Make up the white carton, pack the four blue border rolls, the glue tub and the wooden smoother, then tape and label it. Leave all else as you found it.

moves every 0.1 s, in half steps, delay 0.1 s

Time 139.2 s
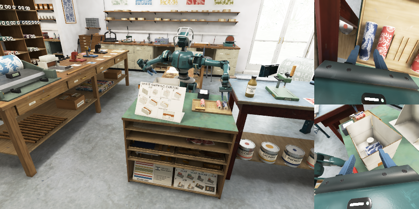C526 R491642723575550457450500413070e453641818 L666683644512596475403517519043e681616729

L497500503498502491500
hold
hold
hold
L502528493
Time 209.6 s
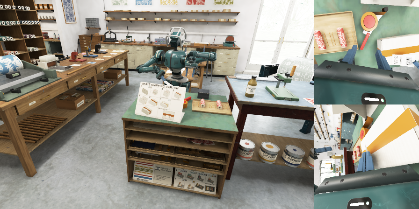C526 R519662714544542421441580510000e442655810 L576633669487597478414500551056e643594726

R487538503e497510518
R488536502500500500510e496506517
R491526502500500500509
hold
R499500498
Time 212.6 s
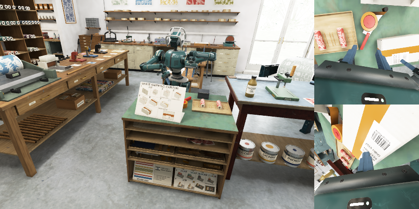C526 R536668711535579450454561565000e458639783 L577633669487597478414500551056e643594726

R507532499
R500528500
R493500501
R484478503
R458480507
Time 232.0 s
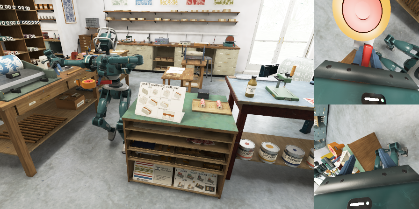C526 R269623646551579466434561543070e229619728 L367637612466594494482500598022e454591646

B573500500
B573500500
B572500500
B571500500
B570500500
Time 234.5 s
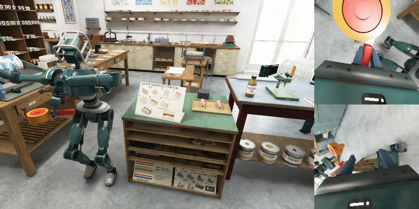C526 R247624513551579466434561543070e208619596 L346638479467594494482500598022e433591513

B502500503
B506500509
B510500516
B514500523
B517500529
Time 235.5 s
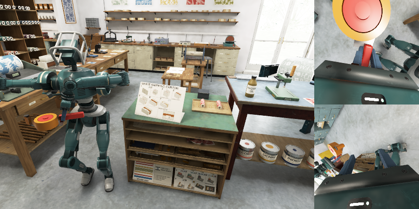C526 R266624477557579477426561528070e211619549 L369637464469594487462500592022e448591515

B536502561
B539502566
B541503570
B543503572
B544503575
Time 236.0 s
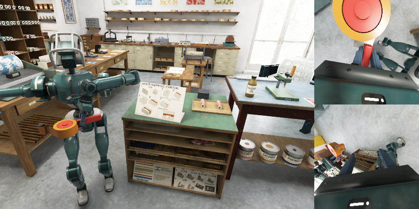C526 R299624439561579493422561509070e227619495 L402638453473594479439500579022e465591523

B546503578
B547504580
B549504582
B549504583
B548503582
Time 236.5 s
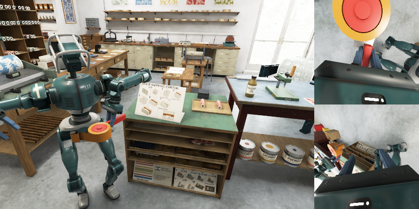C526 R351624406560579512423561484070e264619437 L444638451481594472418500557022e482591537

B548503582
B548504581
B548504580
B547503580
B546503578
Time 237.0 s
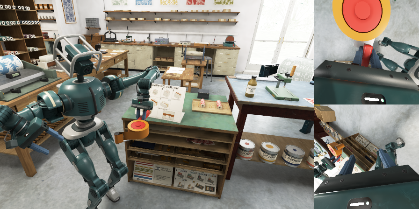C526 R410624391553579530432561461070e318619393 L484638463490594467404500528022e494591556

B543503573
B542503571
B540503568
B538502563
B534502558
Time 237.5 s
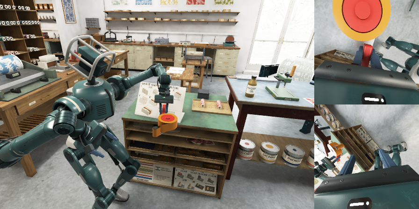C526 R462624393543579543444561444070e373619371 L515638482499594466400500502022e499591575

B532501554
B529501548
B525501543
B521501537
B518500531
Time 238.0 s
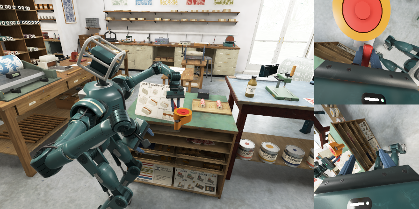C526 R495624402535579550455561435070e412619364 L531638499505594466401500484022e500591588

B515500525
B511500518
B507500512
B503500505
B502499503
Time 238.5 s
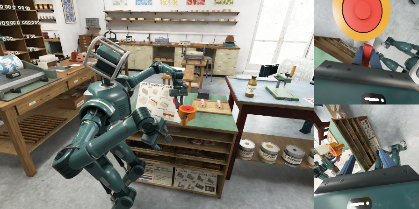C526 R507624406532579552460561432070e426619364 L536638506507594467402500478022e499591592

B505496507
B510492514
B514489521
B518486526
B522483532
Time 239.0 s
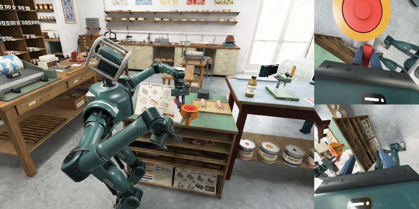C526 R517623407529579554464561430070e439619359 L541637508510594467404500472022e499591591

B526481538
B529478543
B532475548
B536473552
B539471556
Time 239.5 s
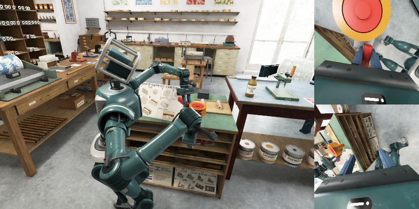C526 R547623411519579558476561425070e479619351 L553637515515594469410500456022e498591590

B541470559
B543469563
B545467566
B546466568
B547465568
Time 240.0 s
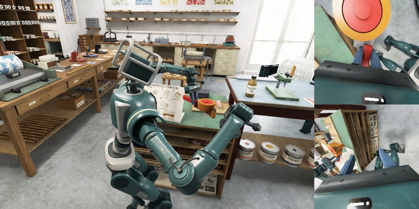C526 R589624426504579561495561421070e536619351 L569637528522594474424500435022e496591588

B548465569
B549465570
B548465570
B547466568
B547466567
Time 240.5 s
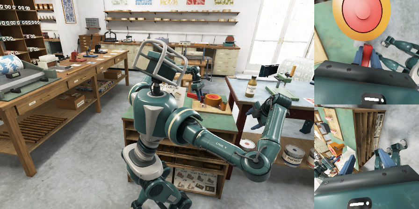C526 R628624454488579560517561423070e598619367 L582638547528594481444500417022e496591585

B546467566
B544468564
B542469561
B538471557
B536472554
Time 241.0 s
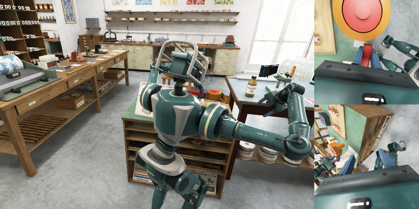C526 R656624486473579555535561429070e647619395 L588638566532594488465500406022e496591582

B533475549
B531477544
B527480539
B523482534
B519485528
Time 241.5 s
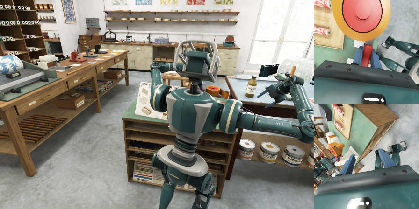C526 R670624512465579550546561436070e676619421 L590638580533594493481500402022e497591580

B514488522
B510491517
B507495510
hold
hold
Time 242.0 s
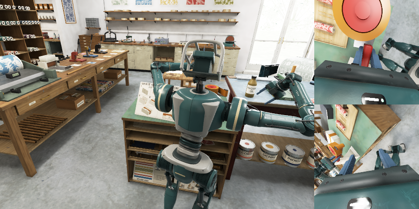C526 R673624521462579548549561438070e684619430 L591638584534594495486500401022e497591580

hold
hold
hold
L512540487500502497500
L523582472500504497500
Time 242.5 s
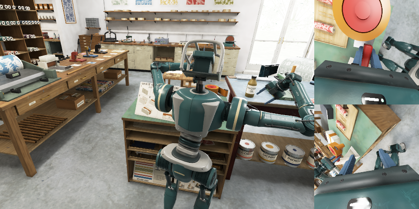C526 R673623521462579548549561438070e684619430 L592641583534594495486500401022e498592580

L528600468500506500500
L526594472500506497500
L522598476500504497500e530532511
L516600481500504497500
L511600488
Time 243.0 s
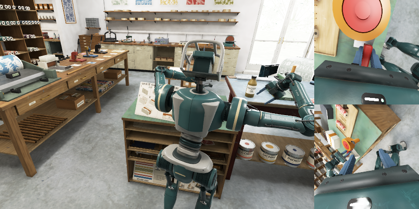C526 R673624521462579548549561438070e684619430 L598669576533594494481500402022e506602584

L503602495
L499596498
L499588498
L500566500e515532503
L500542500e511516501
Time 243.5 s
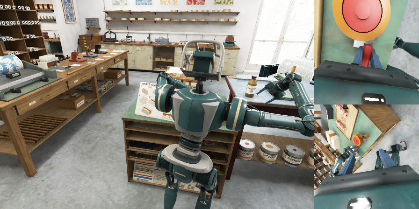C526 R673623521462579548549561438070e684619430 L599695575533594493481500402022e511614586

L500518500
L499504498
hold
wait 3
L503496500
hold
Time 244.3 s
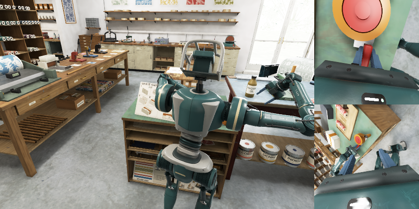C526 R673624521462579548549561438070e684618430 L599697575533594494481500402022e512615586

hold
L500496500
hold
hold
L500500500
L500502500
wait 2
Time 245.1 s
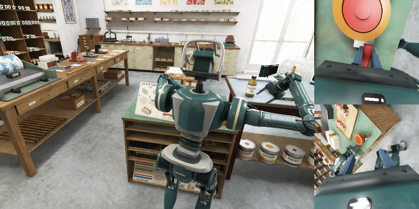C526 R673624521462579548549561438070e684618430 L599698575534594493481500402022e512615586

L500500500500500500534
hold
hold
hold
hold
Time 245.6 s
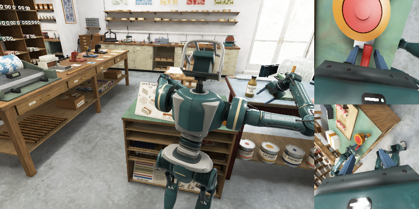C526 R673624521462579548549561438070e684618430 L599698575533594494481500402054e512615586

hold
L500482500500500503500
L500448500501500504500
L498424494501500507500
L494418490502500509500
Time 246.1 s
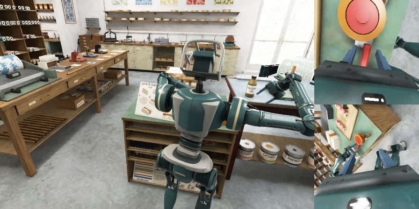C526 R673624521462579548549561438070e684618430 L599688575531595494481500402056e511610586

L493416480501500507500
L491416465501500507500
L489416457501500507500e498444486
L491416455502500506500e500444484
L493436464501500504500e500460487
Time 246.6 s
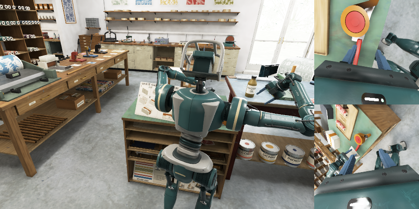C526 R673624521462579548549561438070e684619430 L596664565525597496481501402056e510595583

L496470483
L499494496
hold
hold
hold
hold
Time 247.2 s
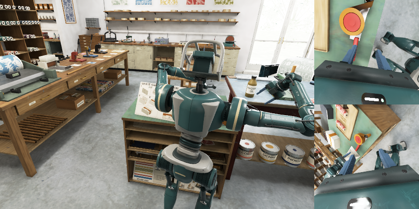C526 R673624521462579548549561438070e684619430 L596660563524597495481500402056e510593582

hold
L500502500
hold
hold
hold
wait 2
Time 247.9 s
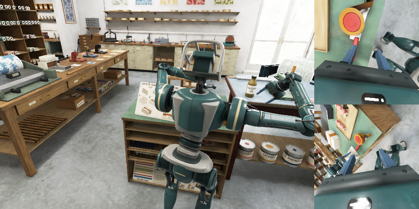C526 R673624521462579548549561438070e684619430 L596661563524597495481500402056e510593582

hold
hold
hold
hold
hold
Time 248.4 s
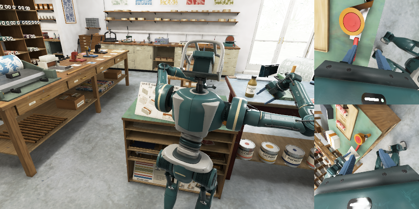C526 R673624521462579548549561438070e684619430 L596661563524597495481500402056e510593582

done
